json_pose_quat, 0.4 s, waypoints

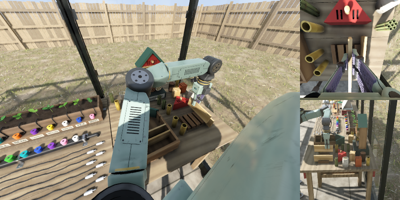R 432 -561 135, 0 0 -100, -28 -96 0, 8. Base. Camera 224 -50 562, 61 -45 -65, -59 -80 0
{"arm": {"position": [0.432, -0.561, 0.135], "rotation": [0.002, 0.990, -0.139, 0.001], "gripper": 0.008}, "base": [0.000, 0.000, 0.000]}

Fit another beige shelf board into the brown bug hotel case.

{"arm": {"position": [0.460, -0.477, 0.168], "rotation": [-0.002, 0.938, -0.347, 0.001], "gripper": 0.006}}
